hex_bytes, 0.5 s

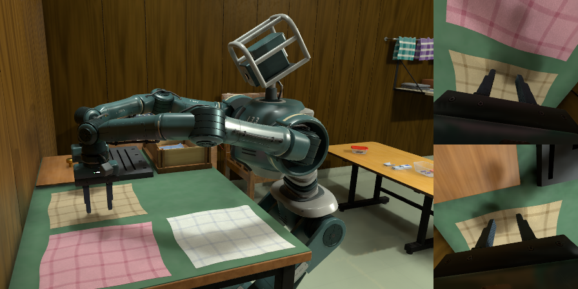R -397 425 1093, 0 100 1, 92 0 39, 44. L -312 423 893, 0 100 1, -92 1 -39, 44. Base. Camera 458, 0 26 97, 100 -2 0

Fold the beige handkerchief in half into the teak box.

7FB7EA89280080080098B80B81489D80080080099D800800800
